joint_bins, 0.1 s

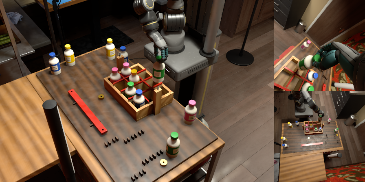R joints -61 -1 -34 103 36 63 -73, 362 256 270, 1 1 -100, 6 100 1, 20, tips 13 23 104, 20 56 105, 4 55 105. Torso joints 524. Base. Camera 992 979 977, -43 -59 -68, -81 58 0

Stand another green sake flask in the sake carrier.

131 124 125 139 128 127 116 18 127 128 129 128 128 128 128 128 128 128 128 128 128
